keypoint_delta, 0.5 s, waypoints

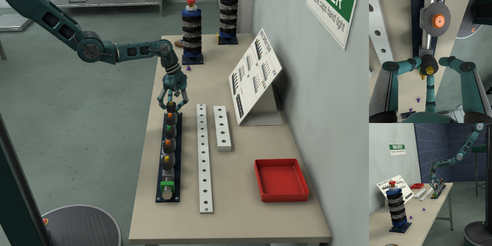R -83 788 1241, -20 98 8, -90 -21 39, 44, tips 0 -31 152, 25 15 152, -26 15 152. Base. Camera 895, -2 58 81, 100 3 0

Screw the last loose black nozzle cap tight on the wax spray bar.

R502502512496500508496502440t500501500i500500500m500500500 B500500500
